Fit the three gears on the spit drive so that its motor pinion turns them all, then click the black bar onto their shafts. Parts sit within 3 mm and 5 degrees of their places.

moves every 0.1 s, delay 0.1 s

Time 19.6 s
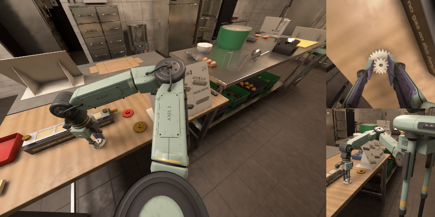C545 R417625317500600500500500600031e505547331

R496437531501491499500
R498422531500488499500
R501421524499487500500e502474487
R503438514499489500500e501479489
R503464506499493500500e500487493
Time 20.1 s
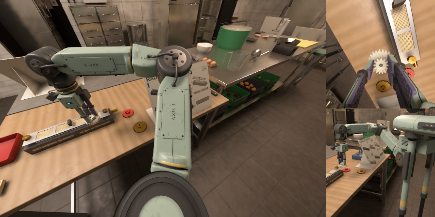C545 R416589331500600500480500598031e506536326

hold
R500498500
hold
hold
B501499501
B504495503
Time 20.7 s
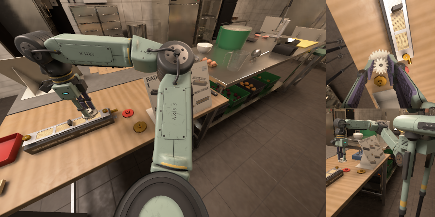C545 R417586331500600500478500597031e506535325

B509490507
B515483512
B521478516
R500500501 B525472520
B529468523
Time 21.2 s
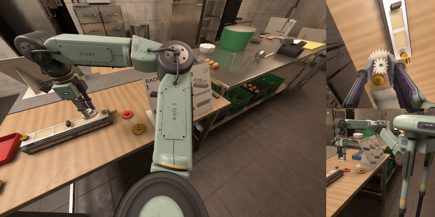C545 R417586331500600500478500597031e506535325

B533464526
B536462528
B538460530
B540457531
B540458531
